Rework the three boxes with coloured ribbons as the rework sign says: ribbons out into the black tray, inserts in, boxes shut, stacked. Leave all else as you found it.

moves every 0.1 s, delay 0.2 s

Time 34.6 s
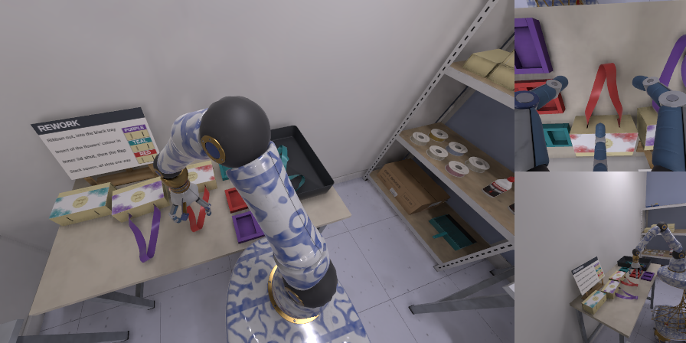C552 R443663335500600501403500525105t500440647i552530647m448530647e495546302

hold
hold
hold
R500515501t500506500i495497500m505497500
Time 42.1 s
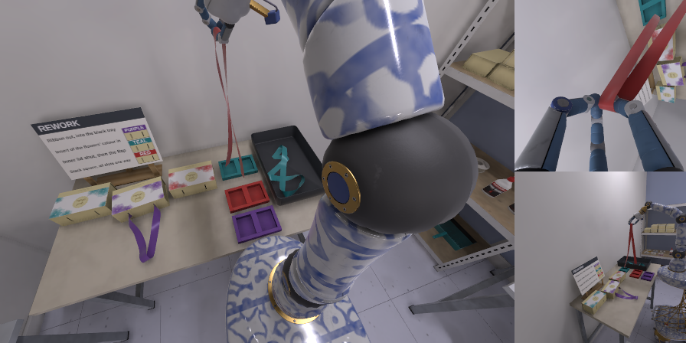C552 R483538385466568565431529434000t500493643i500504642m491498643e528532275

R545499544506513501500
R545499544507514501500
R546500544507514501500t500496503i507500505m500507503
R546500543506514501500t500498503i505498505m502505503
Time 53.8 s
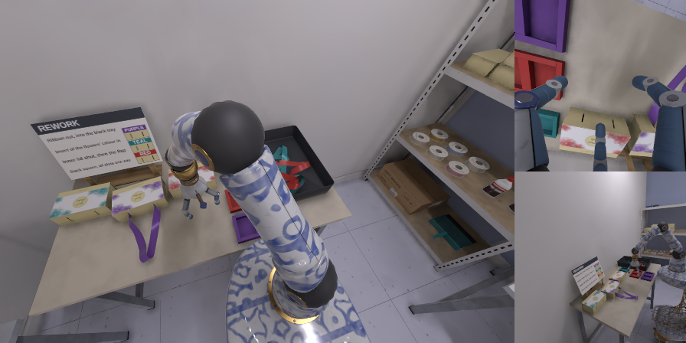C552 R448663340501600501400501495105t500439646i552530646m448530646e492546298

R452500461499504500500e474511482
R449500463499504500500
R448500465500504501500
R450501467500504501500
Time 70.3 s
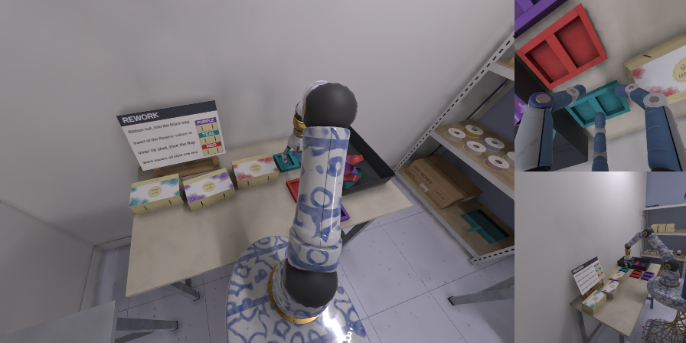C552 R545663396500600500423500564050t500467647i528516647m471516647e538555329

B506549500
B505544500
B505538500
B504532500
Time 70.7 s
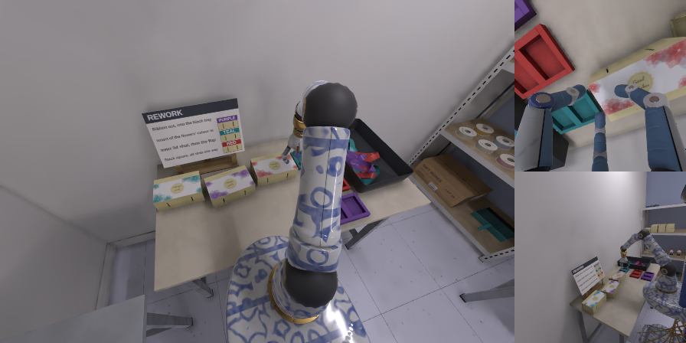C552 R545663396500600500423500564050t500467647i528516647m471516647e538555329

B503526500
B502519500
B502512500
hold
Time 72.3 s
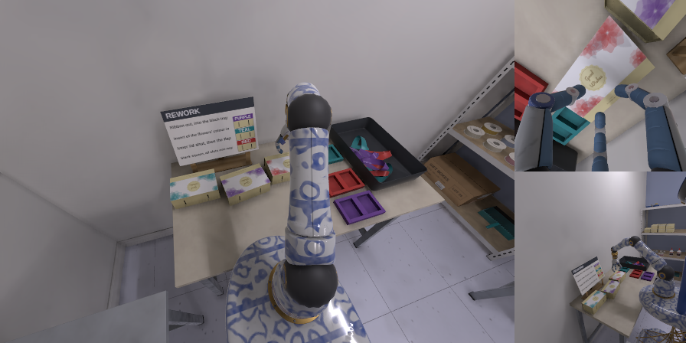C552 R539662410502600492456508589050t500467647i528516647m471516647e530566339

R497500507500507499500
R499500502
hold
hold
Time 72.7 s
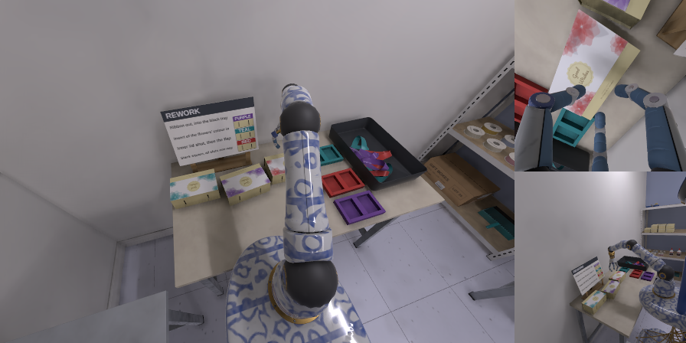C552 R537662415503599490471511595050t500467647i528516647m471516647e527574344

hold
R502513498
R503525497
R504529497
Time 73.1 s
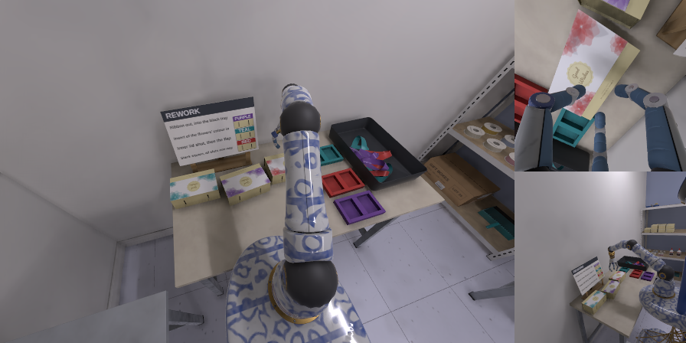C552 R537662415503599490471510595050t500467647i528516647m471516647e527574344

R503525496500499500500
R502517494
R503509491
R506504481
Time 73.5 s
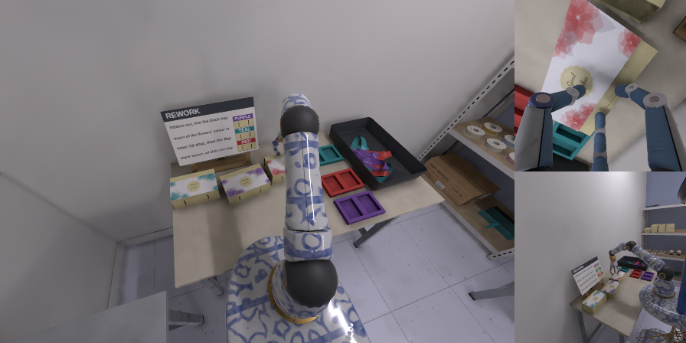C552 R538674413503599490470511595050t500467647i528516647m471516647e528577346

R509504471
R511504463
R513504459
R513503457i501497500m498497501
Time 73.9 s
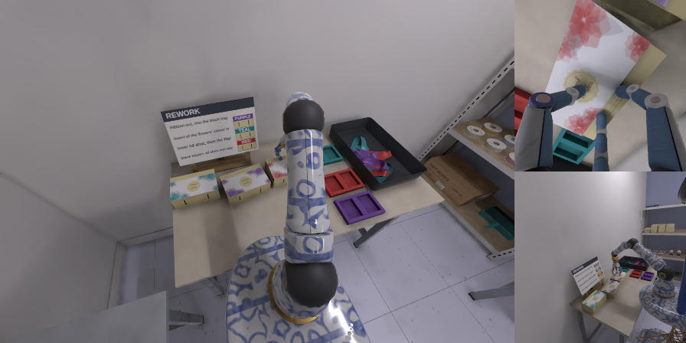C552 R541674405503600492470509595051t500467647i528518646m472518646e528571343

R513503457
R513503460
R512502464i501498501m497497502
R508497477i501498501
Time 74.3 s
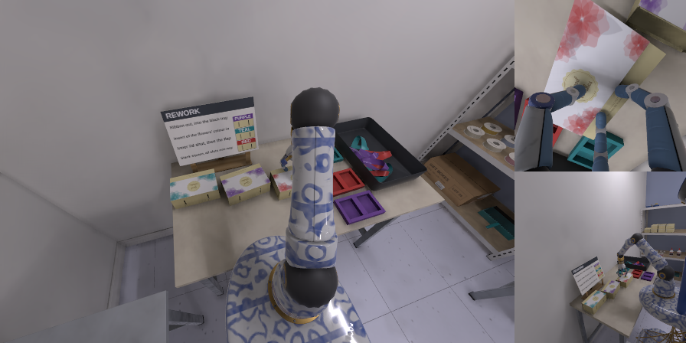C552 R546674388503600492470509595050t500467647i528517646m473517646e531560334

R503492490
R501492499i500501500m499500500
R500496500m501501499
hold
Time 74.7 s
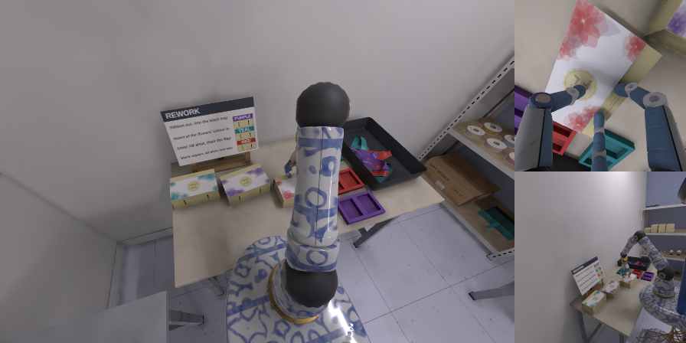C552 R549672380503600491470510595051t500467647i529515647m470515648e532555328

hold
R499488500500499499500m501501500
R495477498499497498500
R482478494495489496500
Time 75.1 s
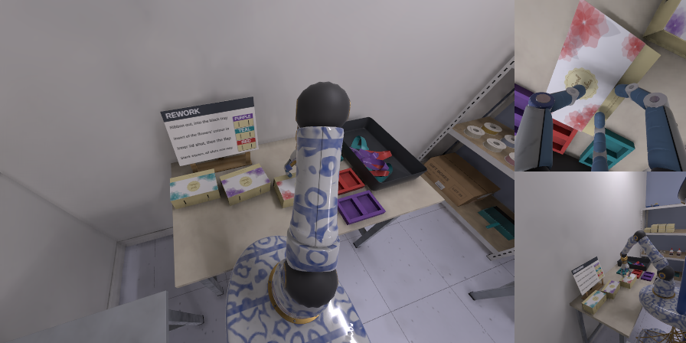C552 R549672380503599490470510595051t500467647i529517647m471516647e532555328

R469487490491479493500
R463493489490475491500
R465494488490477491500
R473496490492482493500
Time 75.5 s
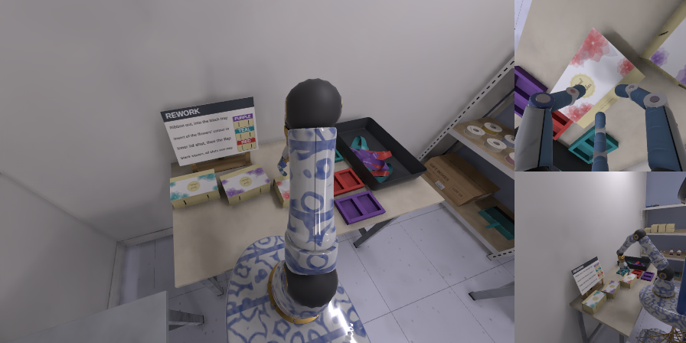C552 R540664377513598484452521585050t500467647i529517647m472516647e526551324

R481498493495487495500
R490499497
R497499499499498499500
hold
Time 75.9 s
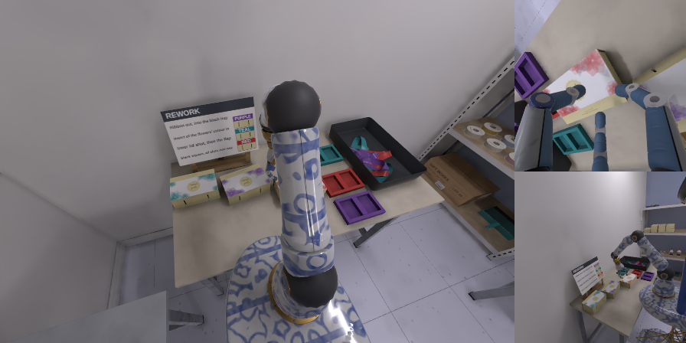C552 R530662373527594479436534569050t500467647i529517647m472516647e517552323

hold
hold
R501512500
R501523500
R501526501
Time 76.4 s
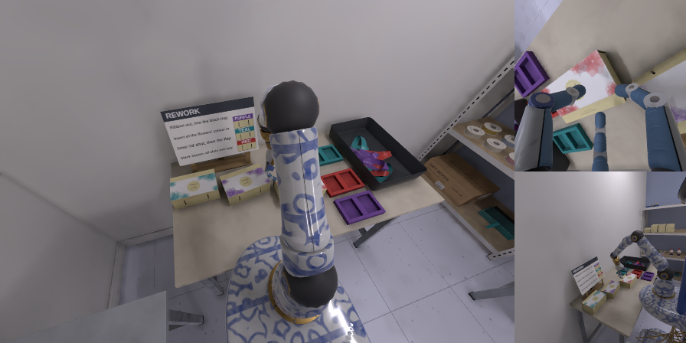C552 R530662373528594479435534568050t500467647i529517647m472516647e516552324

R501523501
R500518500
R500513500
R500507499
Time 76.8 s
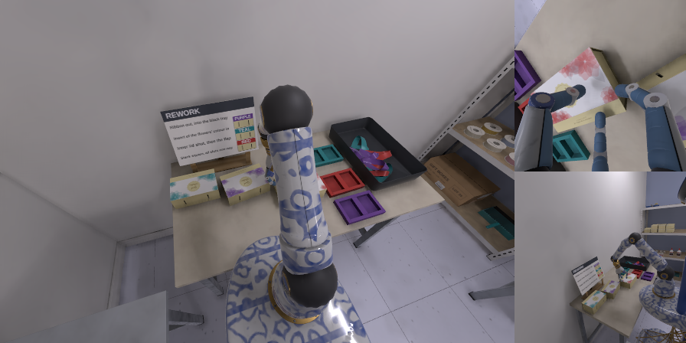C552 R530672374528594479436535568050t500467647i529517647m472516647e515557329

hold
Rm499504502
Rm499505503
Ri492495500
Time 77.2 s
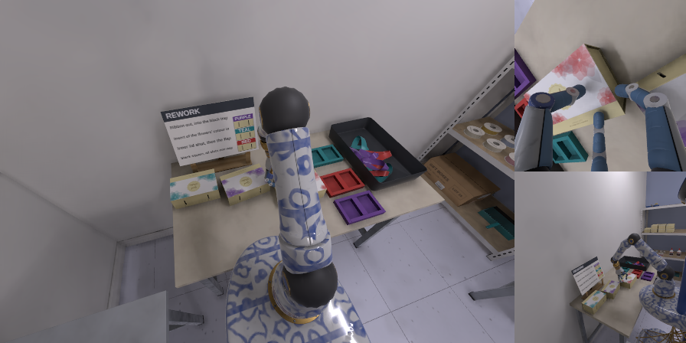C552 R530674374528594480435533569049t500467647i529517647m472513645e515558330

Ri493496501
Ri487493495
Ri487493495
Ri487493495
Ri487493494
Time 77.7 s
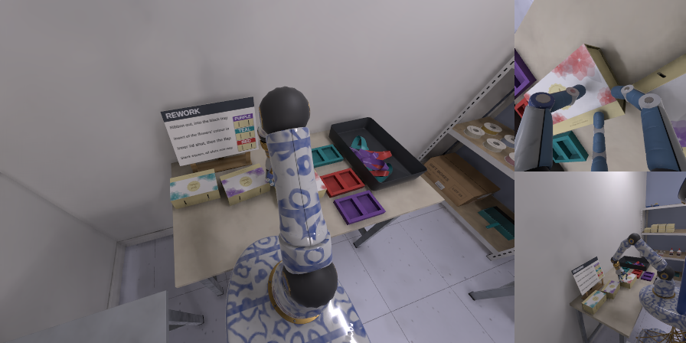C552 R530674374528594481435533569045t500467647i523513647m472513645e515557330

Ri487494494
hold
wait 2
R504503500492501504500
R504502502486501507500
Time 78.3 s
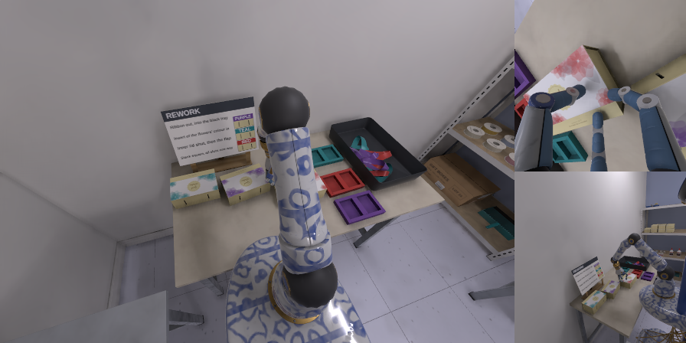C551 R530674374528594481435533569042t500467647i519510645m470512645e515557330

R505501504483501509500
R504501503482501510500
R505501503482501510500
R504500503483501510500
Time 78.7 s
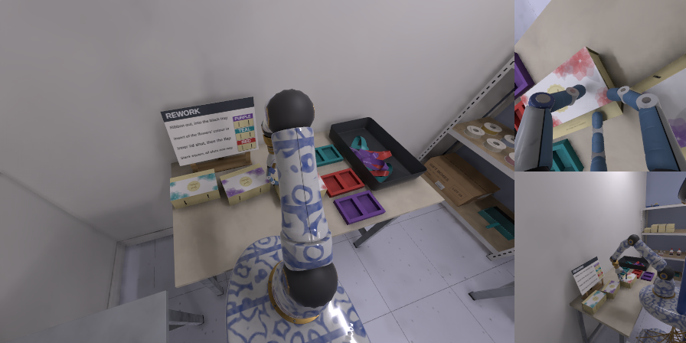C552 R530673375520592467433538564041t500467647i519509645m471511645e519562335

R504496501488502507500
R504492498493504504500i490496495m497508503
R504492493497512501500
R504494489499518499500i494497496m499502500
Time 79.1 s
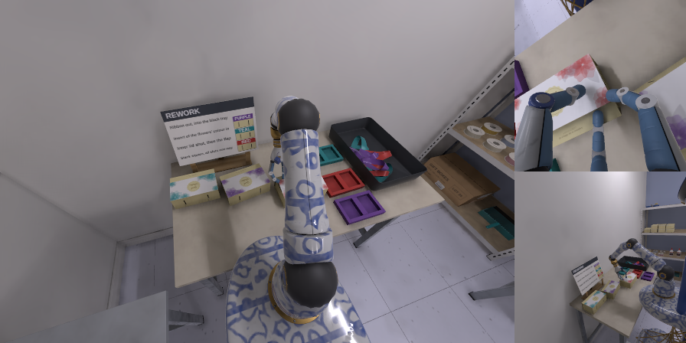C552 R531672375509585447429543557037t500467647i515508643m473512646e526571342

R501493488503513495500
R498491489506505491500
R498493493505501493500
hold
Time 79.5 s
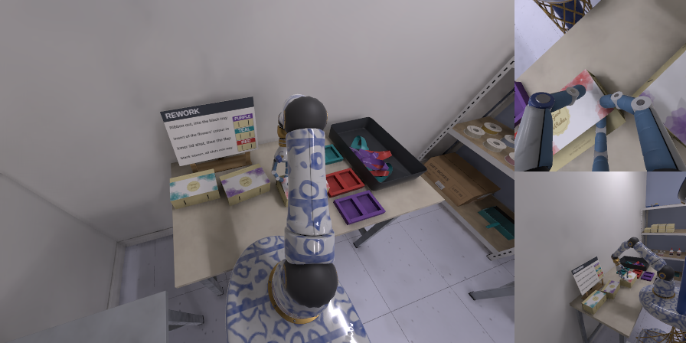C552 R532669371500584446442544569034t500467647i505504638m471518648e528567340

hold
hold
R502490494501500497500i520511509m500498499
R506480488503501494500i524513509
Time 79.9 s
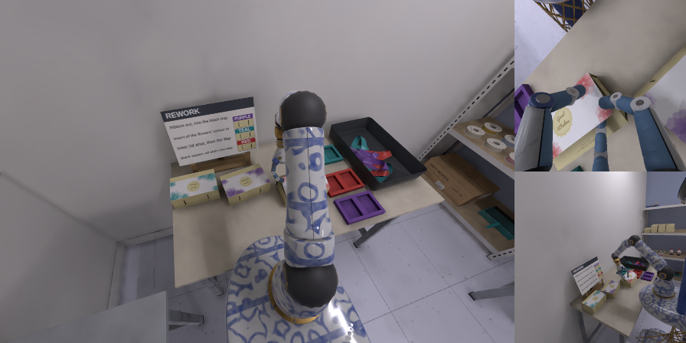C552 R532667370505587450446544571033t500467647i504504637m471518647e525563336

R509475479507503490500
R512476473509504487500
R515480467506502490500
R517486465
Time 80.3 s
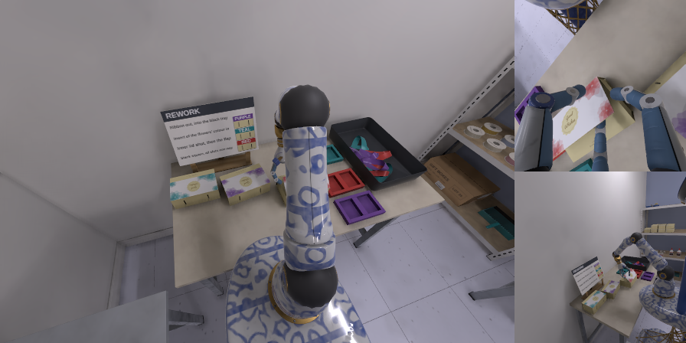C552 R534661365511588455451545575047t500467647i524515646m471517647e524555329

R517494464
R514501464
R510505470
R508506478
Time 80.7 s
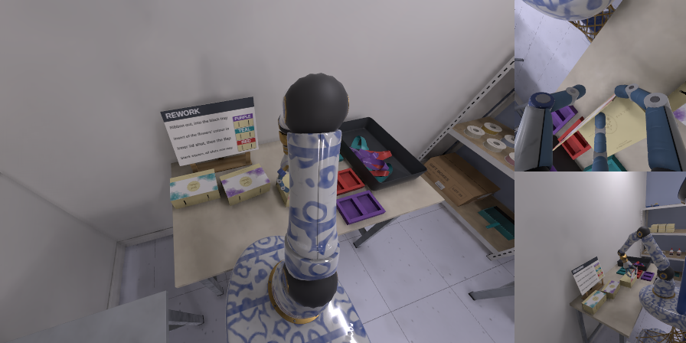C552 R541655350518590460456544578050t500467647i528517646m471517646e524545315

R505504488
hold
R500500500
hold
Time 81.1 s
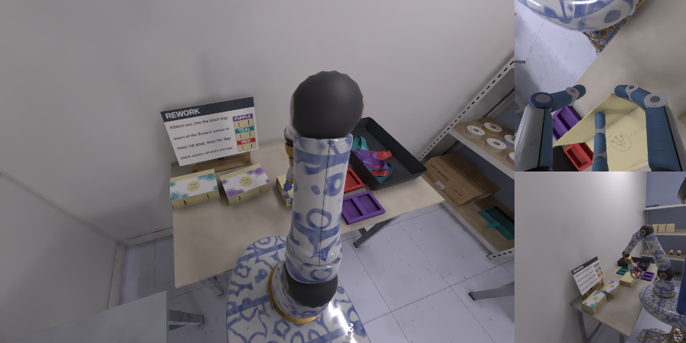C552 R544657340518590459456544578050t500467647i528517646m471516646e526542310

R499498502t500497500i503501500m498502500
R496489509t500491500i508504500m493505500
R495479518500502501500t500486500i512507500m488507500
R502478527500511503500i511506500m489506500
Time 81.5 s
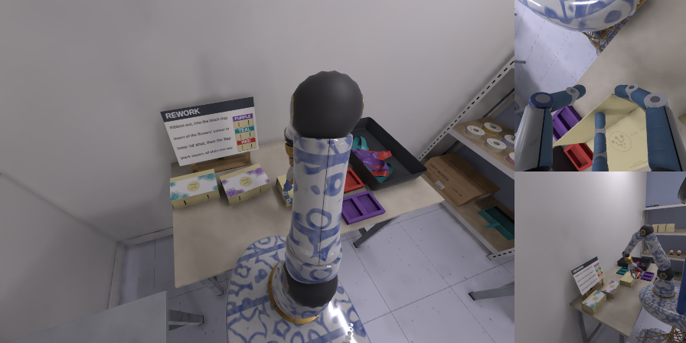C552 R544657340518589459456545578051t500466647i529517646m471517646e526542310

R513484534499520506500t500493500
R526496536499528510500
R534507533499533512500
R537512530499534512500
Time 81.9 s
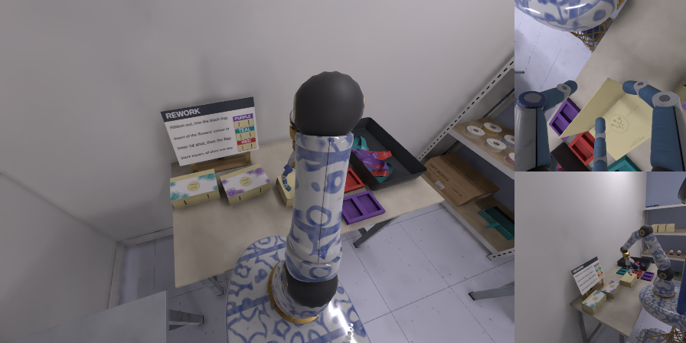C552 R545648351508590457466543584077t500453647i540523646m460523647e528544314

R537513529500534513500
R538514529501534513500
R539514528502534514500
R538514528503533514500
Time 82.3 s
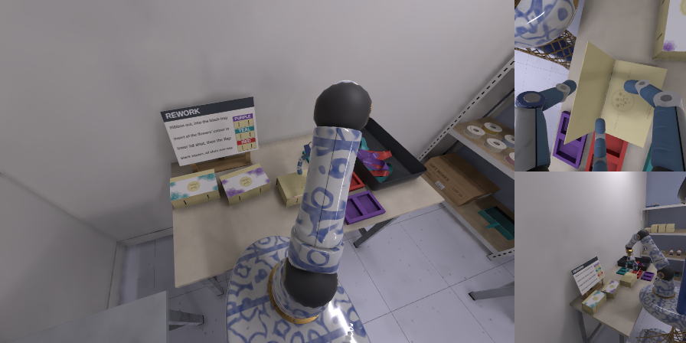C552 R559652364471587460502542591080t500452647i541524646m459524646e543556328

R536513526504531514500
R528510520504525511500
R519507514503517508500
R510504508502509504500
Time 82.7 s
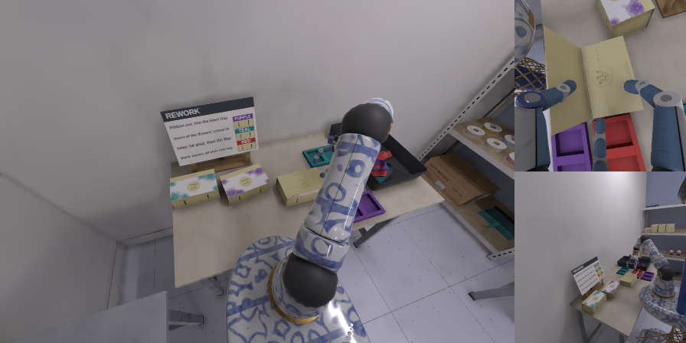C552 R573657377441579484536543583080t500452647i541524646m459524646e562570334

R504502503501504501500
hold
hold
hold
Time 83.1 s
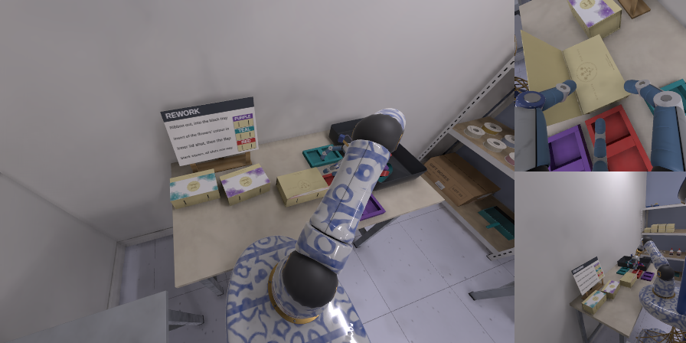C552 R578659381434575496545544577080t500452647i541524646m459524646e568574333

R497513498e497504505
R494525496
R492531496
R491529495500501500500
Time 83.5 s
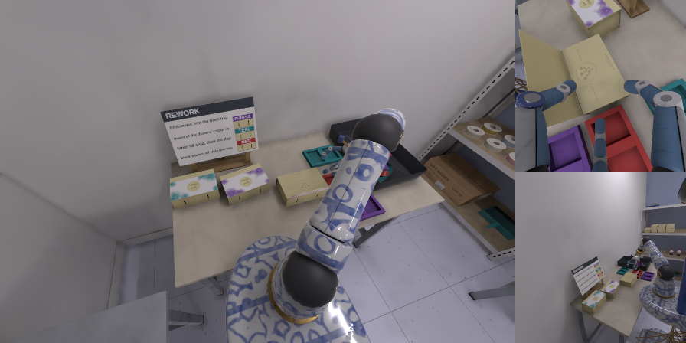C552 R578661381434575496546544577080t500452647i541524646m459524646e568575334

R489517495
R488503495
R491490498
R495481501
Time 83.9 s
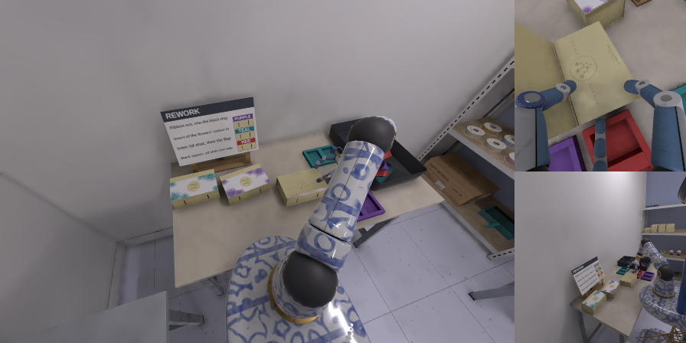C552 R574673379433575497546544577080t500452647i541524646m459524646e568578336

R496472505
R495466510
R492464518m501499500
R490466527
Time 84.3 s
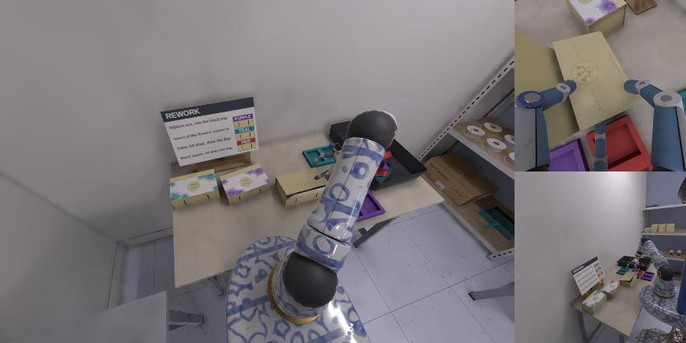C552 R571665379434575497546544577080t500452647i541524646m458524647e565572334

R488473535
R487481539
R487492542
R488501541
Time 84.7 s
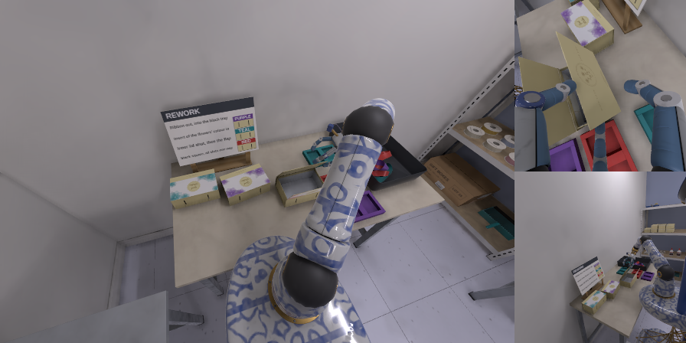C552 R567651390434575497547544577080t500452647i541524646m458524647e561571335

R490506534
R492507525
R496505513
R499502504
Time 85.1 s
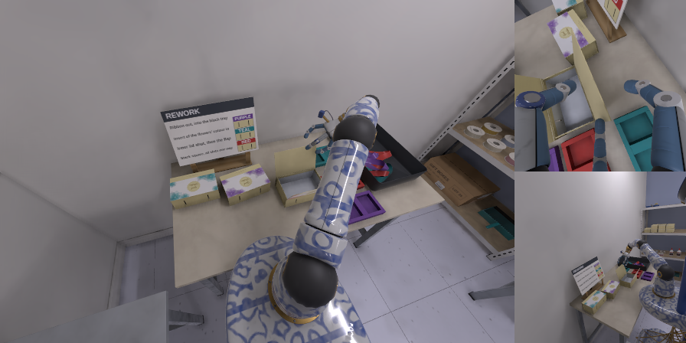C552 R562650407434575496546544577080t500452647i541524646m458524647e561583342

hold
hold
hold
R511492494t500506500i495497500m505498500
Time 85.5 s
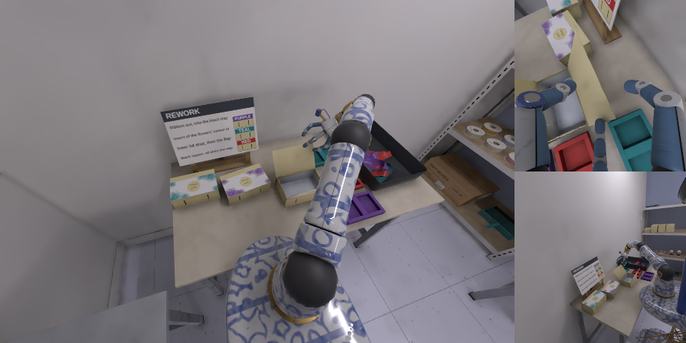C552 R561652410434575497546544577080t500452647i541524646m458524647e562587344

R521482487t500511500i490495500m510495500
R527471481501499498500t500504500i495497500m505498500
R528469478501498494500t500511498i486492497m514492497
R532493477503496485500t500504500i498499500m502499500
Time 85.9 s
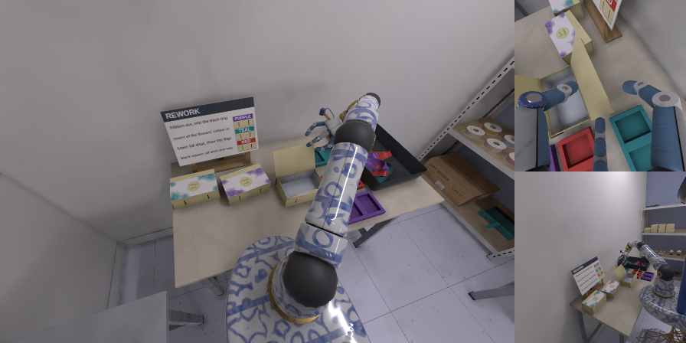C552 R565648408434575497547544577071t500457647i538522646m462522647e564585342

R537523479506493476500t500505499i496498499m505497499
R538538480507488472500t500511497i487493496m513492496
R538541480506483471500t500499500i501500501m499500501e477483498
R537540481506480472500t500497501i503502502
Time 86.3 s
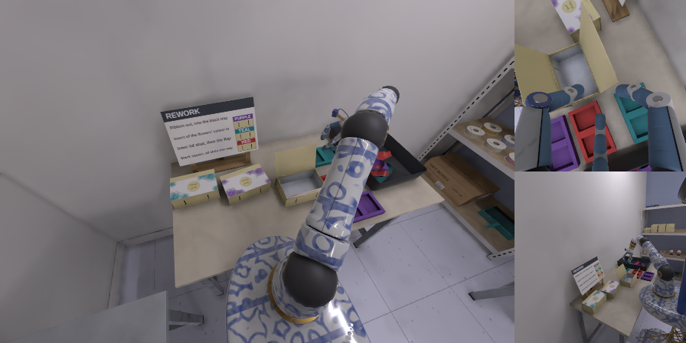C552 R580646398450587498549530582055t500465646i530518645m470518646e562574336

R534537483505479474500
R527529486504482480500
R518520491502487486500
R509511496501493492500
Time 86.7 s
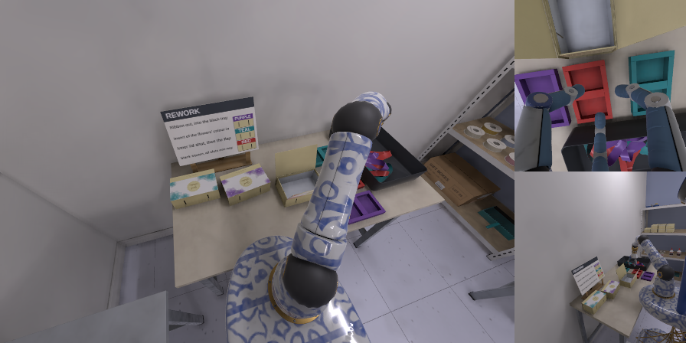C552 R597662390487599499532505595054t500465646i530517646m470517647e555568335

hold
R501500500
hold
hold
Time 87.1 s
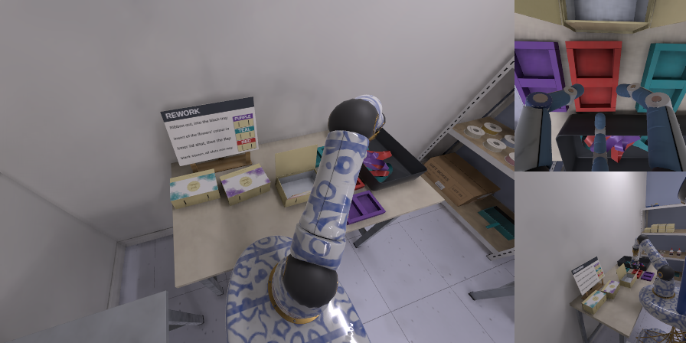C552 R602668388500600500520500598055t500464646i531518647m469518647e553567335

hold
R500511498
R501523495
R502532494
R501534494
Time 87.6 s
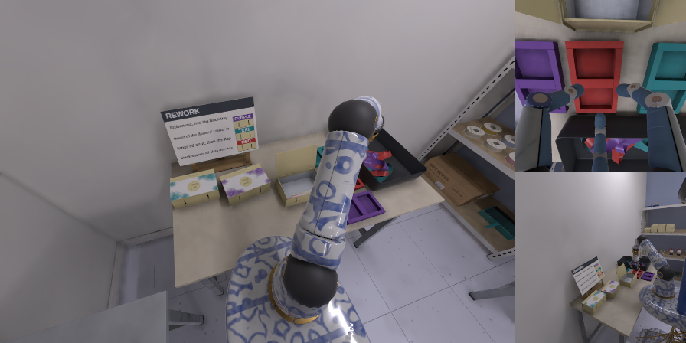C552 R602671387500600500520500598056t500464646i531518647m469518647e553567336

R501532495
R501527495
R501521497
R500515499
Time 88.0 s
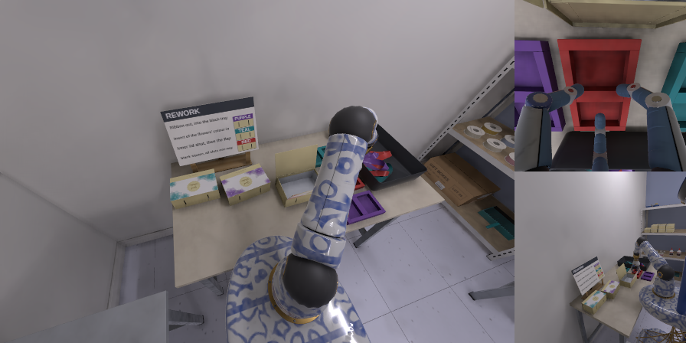C552 R603685385500600500520500598056t500464646i531518647m469518647e556573339

R500508500
hold
hold
Rt500502500i498499500m503499500
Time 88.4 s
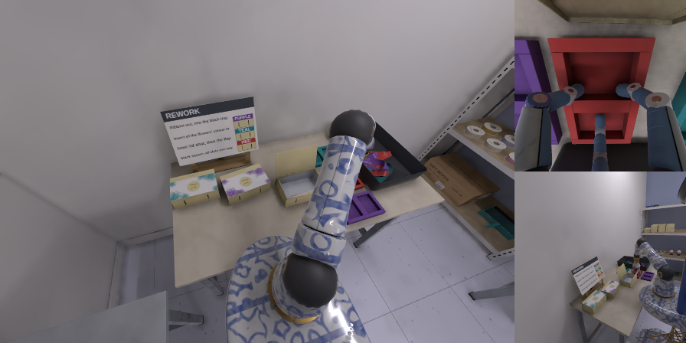C552 R603690384500600500520500598055t500464646i531518647m469518647e558576340

Rt500508500i493496500m508496500
Rt500511500i490494500m511494500
Rt500505500i496498500m504498500
Rt500508497i488493495m512493495
Rt500501500i498499500m502498500
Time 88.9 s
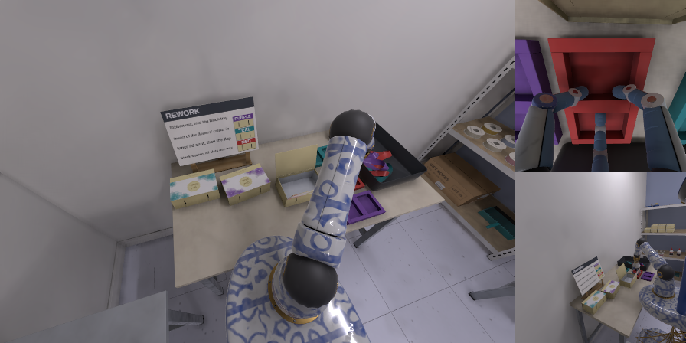C552 R603690384500600500520500598039t500473646i524514647m477514647e558576340

Rt500503499i496497498m505497498
Rt500510497i487493495m515492494
Rt500519492i477487487m525486486
Rt500518492i477489487m525486485
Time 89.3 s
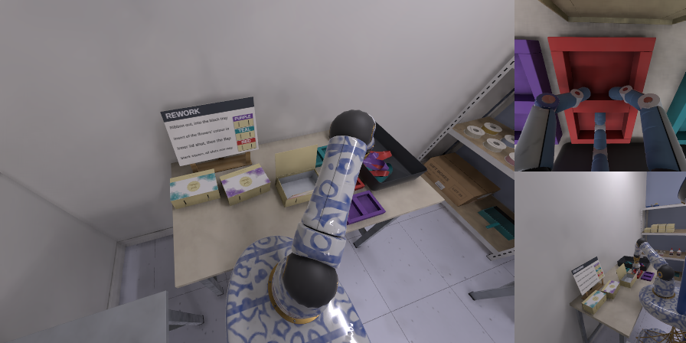C552 R603690384500600500520500598033t500475646i521511645m479512646e558576340

R500498500t500514494i481494491m523486487
R500489500t500509496i489503497m519486490
R500478500t500506498i492506499m516486492
R500470500t500503499i494509500m513487493
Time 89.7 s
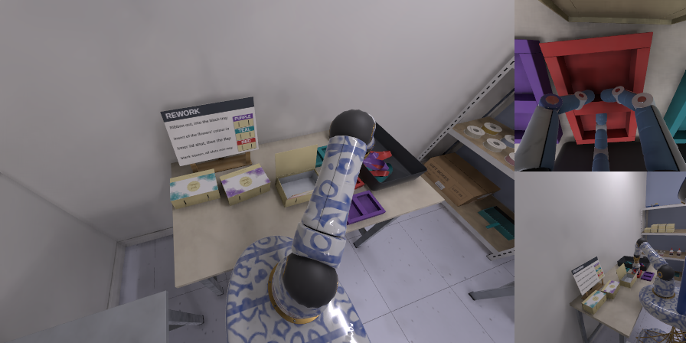C552 R603690384500600500520500598021t500482644i514501642m481513646e557576340

R499466500t500502500i495510501m511488494
R500471501t500501500i498510502m510489495
R500479500t500499500i500509502m509491495
R500489500i501503501m509495497
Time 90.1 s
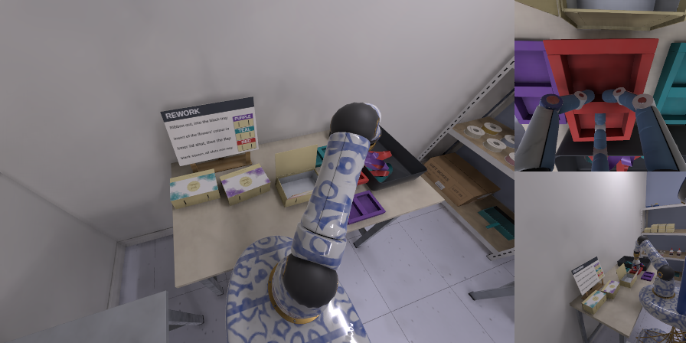C552 R603677384500600500520500598023t500481644i514505643m478513647e555570337

Rt500498501i502503501m508497498
Rt500498501i502503501m507497498
Rt500499500i500503500m507496497
hold
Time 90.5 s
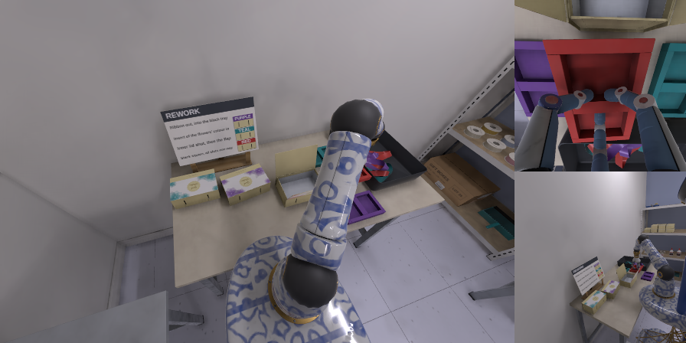C552 R603673384500600500520500598027t500479645i516506644m478513647e554567335

Ri499503500m505497498
R500497500t500502500i497501500m508495497
R500484500t500503499i495500498m510494496
R500468500t500504499i494499498m511493495
